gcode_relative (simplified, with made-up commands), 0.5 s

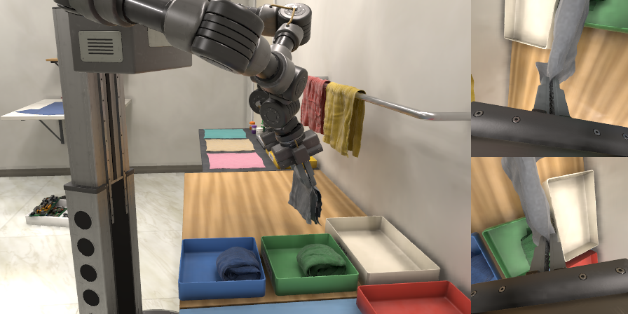R 547 -69 205, 36 24 -90, 84 34 42, 4. L 490 65 203, 43 9 -90, -84 -34 -43, 3. Base. Camera 635 -1022 537, -27 92 -28, 96 29 1

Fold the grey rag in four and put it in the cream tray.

T1 G91 G1 X-0.1 Y0.8 Z0.0 A0.0 B0.0 C0.0 S0.0
T2 G91 G1 X-0.2 Y0.5 Z0.6 A0.0 B0.0 C0.0 S0.0
M100 (base) 0.1 0.0 0.1
